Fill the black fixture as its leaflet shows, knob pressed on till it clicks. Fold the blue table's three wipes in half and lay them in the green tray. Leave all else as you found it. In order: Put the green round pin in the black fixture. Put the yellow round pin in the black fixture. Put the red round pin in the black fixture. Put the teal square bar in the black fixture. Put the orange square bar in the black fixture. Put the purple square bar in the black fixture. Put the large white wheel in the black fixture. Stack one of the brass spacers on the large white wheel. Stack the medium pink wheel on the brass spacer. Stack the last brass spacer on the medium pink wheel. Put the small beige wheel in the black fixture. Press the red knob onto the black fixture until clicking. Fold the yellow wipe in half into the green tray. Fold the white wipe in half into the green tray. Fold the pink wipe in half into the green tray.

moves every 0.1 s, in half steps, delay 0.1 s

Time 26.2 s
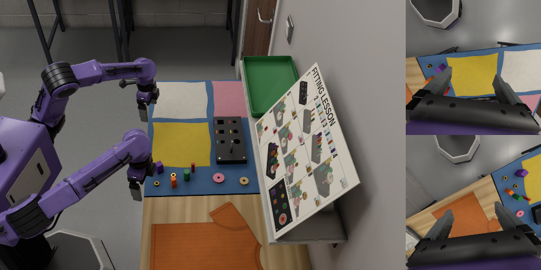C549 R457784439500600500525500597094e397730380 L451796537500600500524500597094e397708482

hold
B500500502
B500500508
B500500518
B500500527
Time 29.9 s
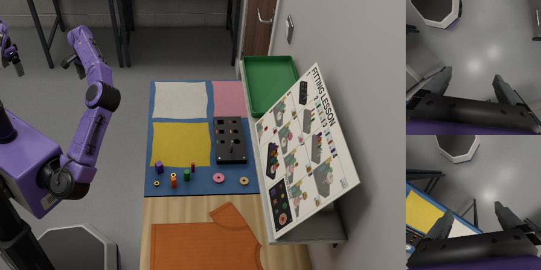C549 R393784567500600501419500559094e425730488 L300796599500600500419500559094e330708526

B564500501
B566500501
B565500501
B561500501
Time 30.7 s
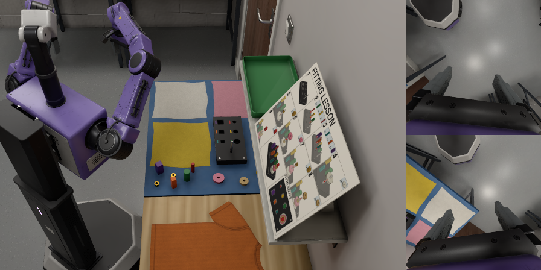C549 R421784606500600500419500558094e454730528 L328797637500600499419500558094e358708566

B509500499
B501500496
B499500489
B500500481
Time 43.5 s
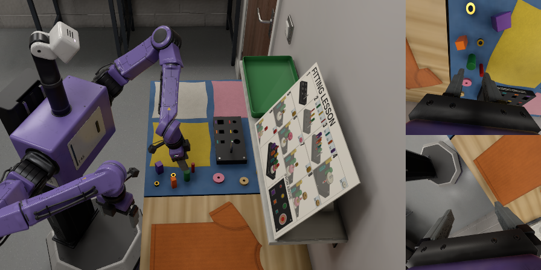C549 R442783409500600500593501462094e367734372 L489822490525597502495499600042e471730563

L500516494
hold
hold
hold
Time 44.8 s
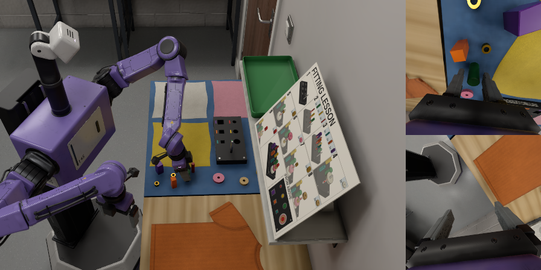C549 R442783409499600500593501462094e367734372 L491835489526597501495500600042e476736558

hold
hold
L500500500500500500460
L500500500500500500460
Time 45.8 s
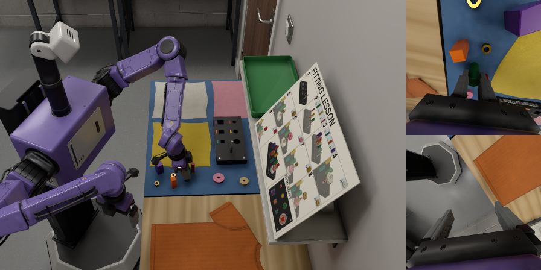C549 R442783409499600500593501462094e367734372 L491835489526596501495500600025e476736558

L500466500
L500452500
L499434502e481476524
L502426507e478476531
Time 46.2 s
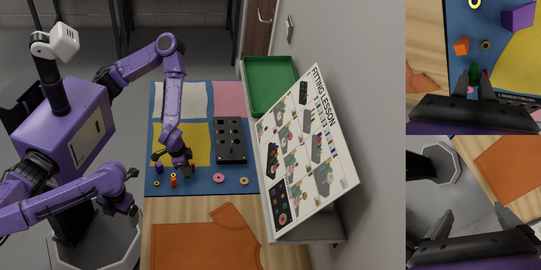C549 R442783409499600500593501462094e367734372 L491829489527596501495501600025e474733560

L516438525e479486544
L528462546e482500555
L541484566e485516566
L549496577e485526575
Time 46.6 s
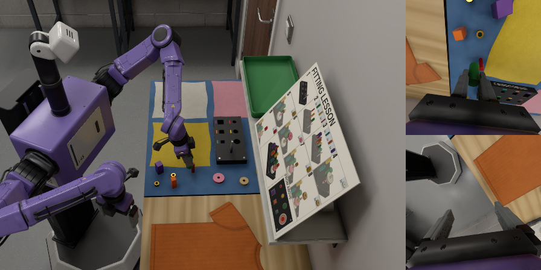C549 R442783409500600500593501462094e367734372 L495819494526596501495501600025e470731568

L552500580e485532575
L551502582502498501500e481532572
L549500581e481536567
L549500581
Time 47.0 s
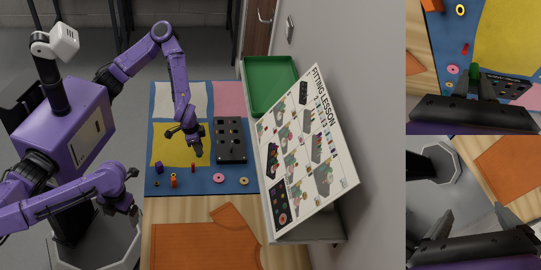C549 R442783409500600500593501462094e367734372 L504819508526597501495501600025e468736582

L552500580
L554502580
L559504571
L563508562e492532527
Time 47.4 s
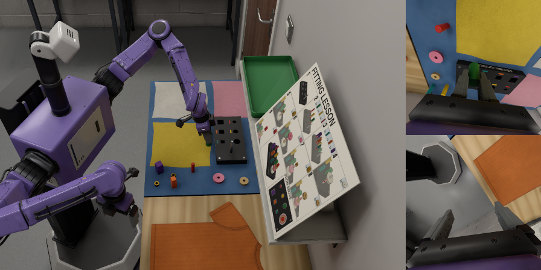C549 R442783409500600500593501462094e367734372 L514819523526597501495500600025e463743593

L572514546
L582520534
L586522525
L584522520
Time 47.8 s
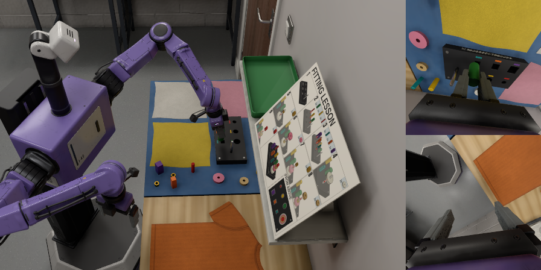C549 R442783409500600500593500462094e367734372 L526821531525597501494500600025e464747595

L573522515
L558522508
L541516503
L525510499
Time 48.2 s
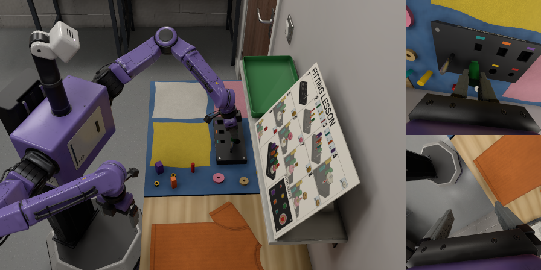C549 R442783409500600500593500462094e367734372 L541826534525597502494500600025e469748590

L513504499
hold
hold
hold
L501502498
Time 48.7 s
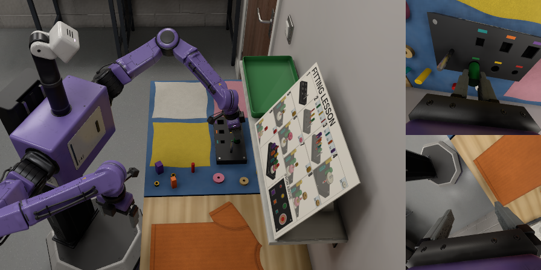C549 R442783409499600500593501462094e367734372 L543827534526597502494500600025e470748588

L501506498e501510502
L502510501e501510502
L501512502
L500512500
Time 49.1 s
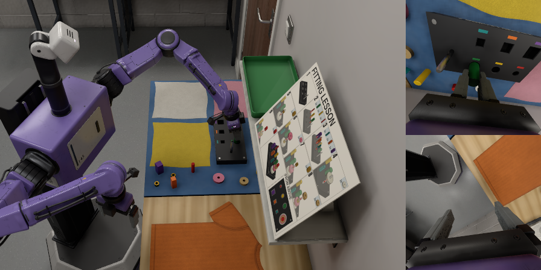C549 R442783409499600500593501462094e367734372 L544828534526597502494500600025e471749588

L499512498
L499512498
L500512500
L500512500
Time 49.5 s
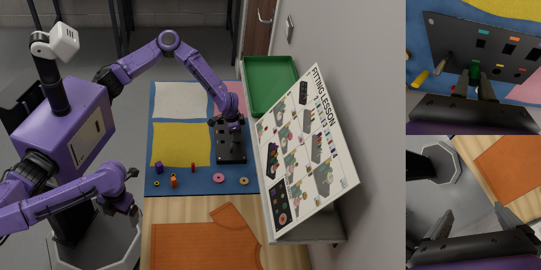C549 R442783409499600500593501462094e367734372 L544830534526596502494500600025e471750587

L500512500
L500512500
L500512500
L500512500
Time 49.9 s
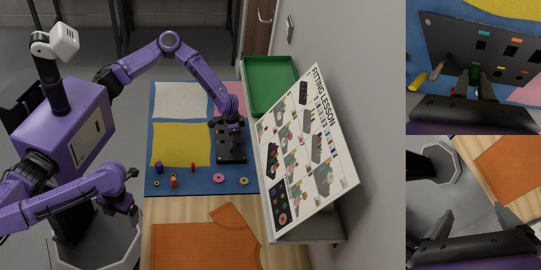C549 R442783409499600500593501462094e367734372 L544833534526597502494500600025e472751587

L498512499
L500500500
hold
hold
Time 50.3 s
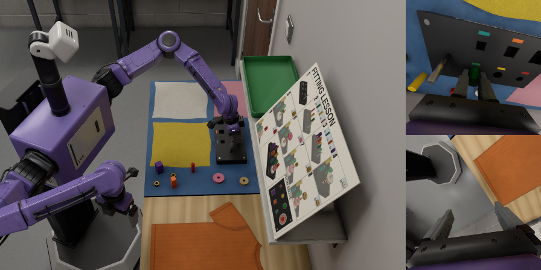C549 R442783409500600500593500462094e367734372 L544833534527596501494500600025e472751587

hold
hold
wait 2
L498502499
L498506499
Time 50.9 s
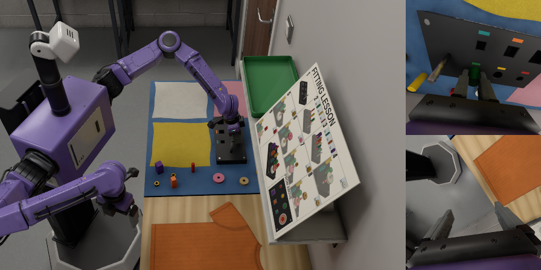C549 R442783409499600500593501462094e367734372 L544833534526597502494500600025e472751587

L498508499
hold
L500510500
hold
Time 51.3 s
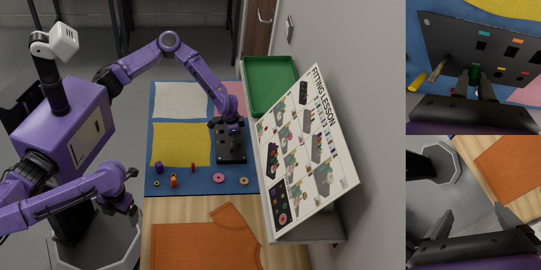C549 R442783409500600500593500462094e367734372 L544833534527596501494500600025e472751587

L500512500
hold
hold
L502502501500500500500
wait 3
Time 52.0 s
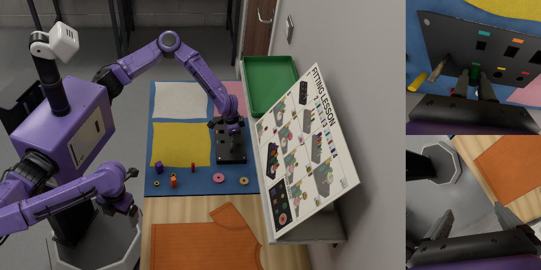C549 R442783409500600500593500462094e367734372 L544833534527596501494500600025e472751587

hold
L500500500
hold
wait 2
L500500500500500500516
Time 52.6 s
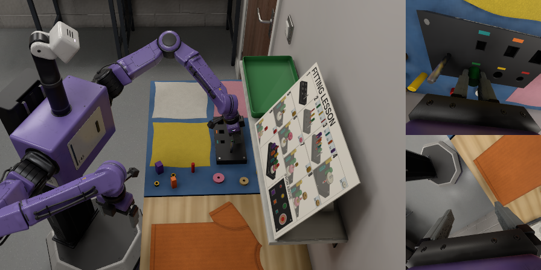C549 R442783409499600500593501462094e367734372 L544833534527596501494500600025e472750587

hold
hold
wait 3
L498500499500500500497
L498498499
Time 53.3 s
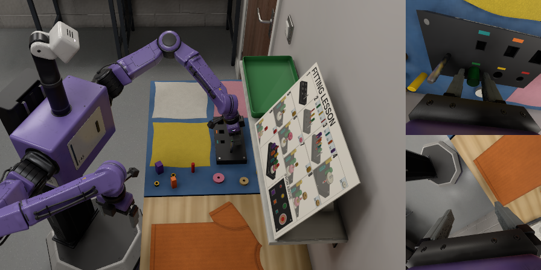C549 R442783409499600500593501462094e367734372 L544833534527596501494500600041e472750587

L498484499501502498500
L501468498501502496500
L512460495501502490500
L526464491500500485500
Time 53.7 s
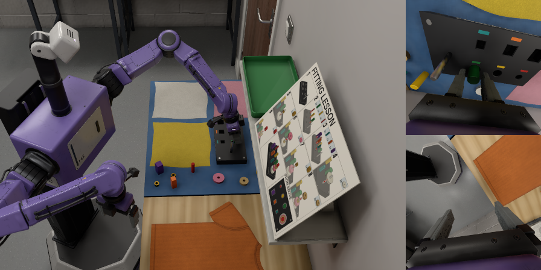C549 R442783409499600500593501462094e367734372 L544831534528596501495500600038e471749587

L545478482502500478500
L556488472501500475500
L550496456502500480500e524500459
L538498442500500485500
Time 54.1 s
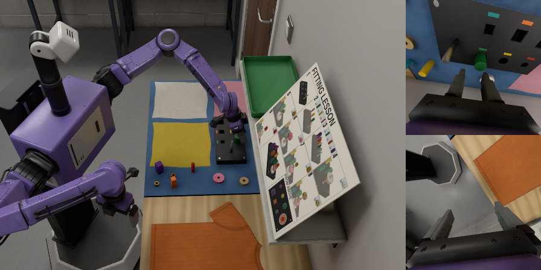C549 R442783409500600500593500462094e367734372 L549826532537593502495500600038e472747585

L524498430500500492500
L519500426500500494500
L516502423
L515502425
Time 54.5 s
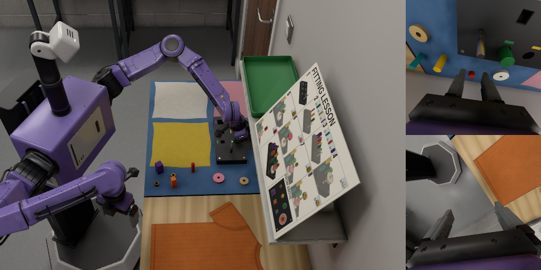C549 R442783409499600500593500462094e367734372 L556826521545589502495500600038e477747574

L517504428501500498500
L516506430e520516439
L514508437e515518448
L511508449
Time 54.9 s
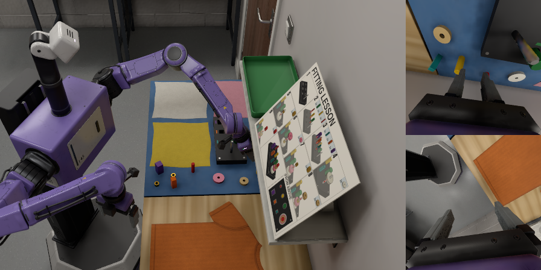C549 R442783409500600500593500462094e367734372 L559826505546589503495500600038e480747562

L508506465
L504502478
hold
hold
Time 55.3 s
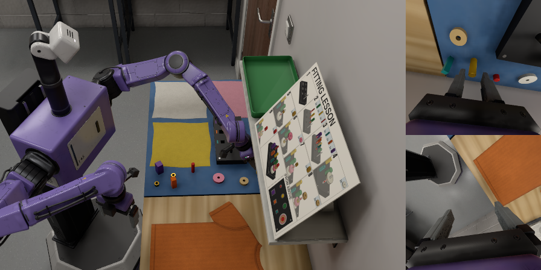C549 R442783409499600500593501462094e367734372 L560828498546589503495500600038e482750555

L500500500
hold
hold
L504506499
L510514501
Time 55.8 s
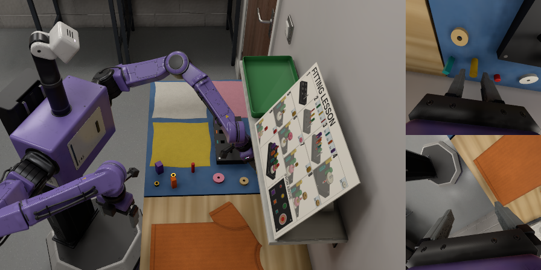C549 R442783409499600500593501462094e367734372 L561828498546589503495500600038e482750554

L516528501
L522536502
L520534502501502498500
L516526503
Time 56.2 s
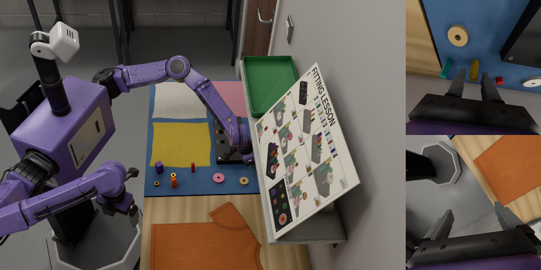C549 R442783409500600500593501462094e367734372 L564833498546589503495500600038e483753552

hold
L502506501
hold
L500500500
hold
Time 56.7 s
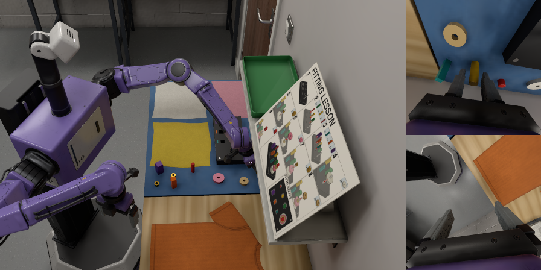C549 R442783409500600500593501462094e367734372 L565836498547588502496500600038e484755551

L500500500498500499462
hold
hold
hold
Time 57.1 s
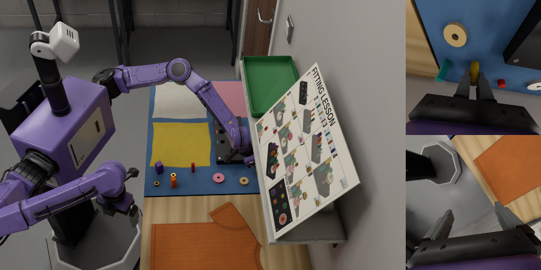C549 R442783409499600500593501462094e367734372 L565836498547588502496501600019e484755551

hold
hold
L499492502
L497484503
L492468506
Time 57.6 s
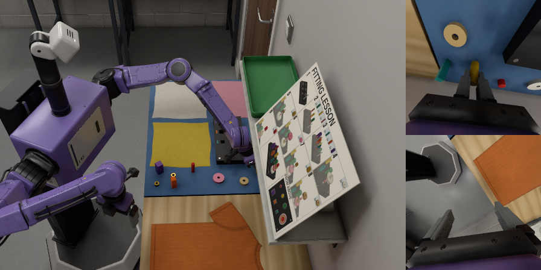C549 R442783409499600500593501462094e367734372 L565835498547588502496501600018e484755551

L488460513
L479460536e489472547
L472472561e484476568
L470484581e480482582
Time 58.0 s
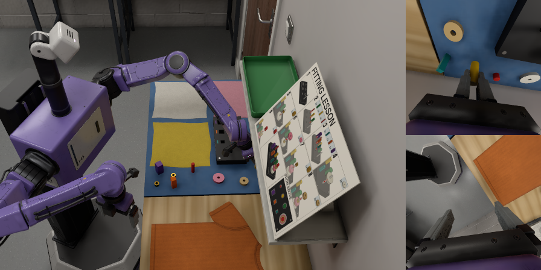C549 R442783409499600500593501462094e367734372 L562828502548588502496500600018e482750556

L474492590e476488583
L480498596e474496582
L486500598e471500579
L490500599e469508577
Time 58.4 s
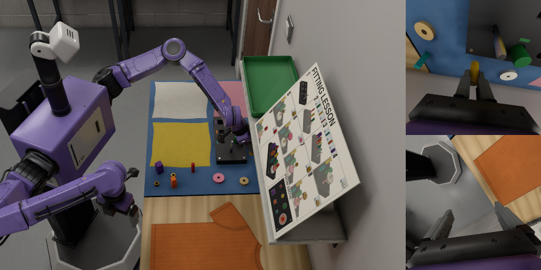C549 R442783409499600500593501462094e367734372 L558827518548588501496501600018e478748572

L490500599e466512575
L486500598e462516574
L482500597502498501500e458520573
L471500587
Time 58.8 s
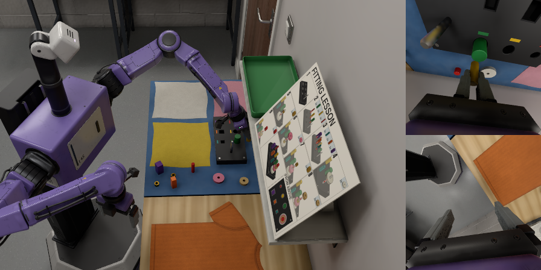C549 R442783409499600500593501462094e367734372 L557827537547588501496501600018e472750586

L459502571
L448502543
L447502518
L458502502
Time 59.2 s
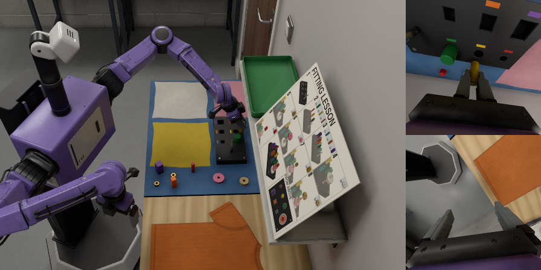C549 R442783409499600500593501462094e367734372 L549827549548588502495500600018e463754599

L471502498
L486502498
hold
L498500499
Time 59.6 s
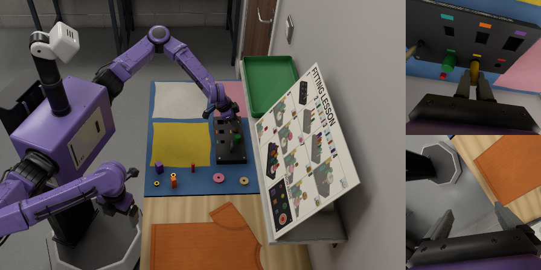C549 R442783409499600500593501462094e367734372 L544827549547588502495500600018e459756603

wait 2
L500502500
L499506502
L499508502
L498510501
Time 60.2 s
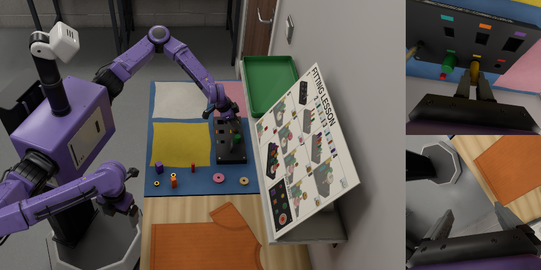C549 R442783409499600500593501462094e367734372 L544828549547588502495500600018e459756603

L498512499
L500512500
L500514500
L500512500
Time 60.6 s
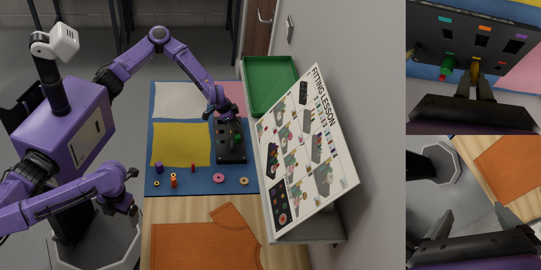C549 R442783409500600500593501462094e367734372 L544830549548588502495500600018e460756603

L498510499
L498510499
L498512499
L500512500
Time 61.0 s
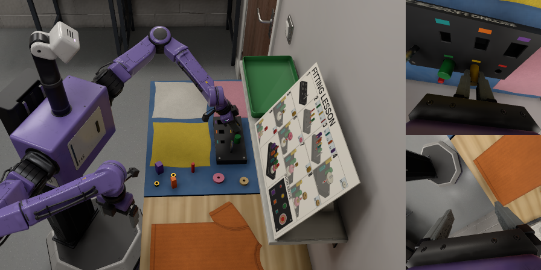C549 R442783409499600500593501462094e367734372 L544832549548588502495500600018e460757602

L500510500
hold
hold
hold
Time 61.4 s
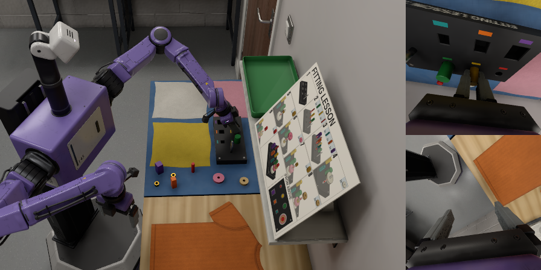C549 R442783409500600500593501462094e367734372 L544834549547588502495500600018e461756602

L499502502499500502515
hold
hold
L500500500
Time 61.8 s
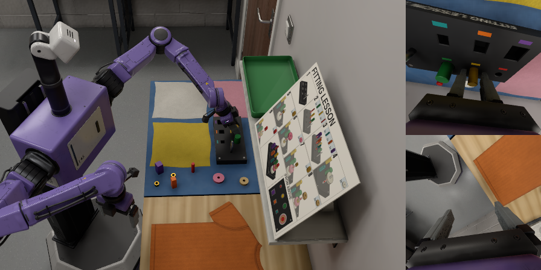C549 R442783409499600500593501462094e367734372 L544834549547588502495500600033e461757602

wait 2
L496494499
L494486498
L486470498499500502500
L478460496501500504500
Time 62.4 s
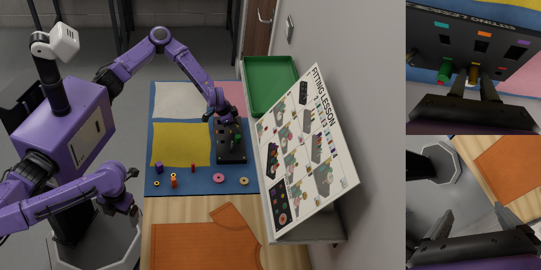C549 R442783409499600500593501462094e367734372 L543833549547588502495500600033e460757602

L464456487500500506500
L450462477500500508500e483502514
L437474465499500510500e486502513
L427484458499500512500e492500506
